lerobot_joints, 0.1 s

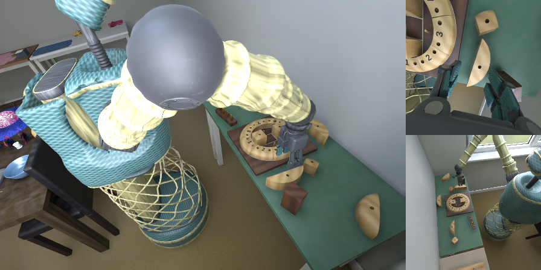R joints 147 37 12 117 -56 -47 29, 644 -340 157, 1 0 -100, 12 -99 0, 61. Torso joints 579. Base. Camera 334 -764 803, 1 71 -71, 97 -17 -15
{"j1.pos": 147.3, "j2.pos": 36.9, "j3.pos": 12.3, "j4.pos": 117.2, "j5.pos": -56.4, "j6.pos": -46.7, "j7.pos": 28.5, "grip.pos": 54, "t1.pos": 579.2, "forward.pos": 0.0, "left.pos": 0.0, "turn_left.pos": 0.0}

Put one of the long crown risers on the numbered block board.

{"j1.pos": 146.9, "j2.pos": 37.8, "j3.pos": 10.6, "j4.pos": 116.3, "j5.pos": -57.5, "j6.pos": -46.2, "j7.pos": 27.5, "grip.pos": 54, "t1.pos": 579.6, "forward.pos": 0.0, "left.pos": 0.0, "turn_left.pos": 0.0}
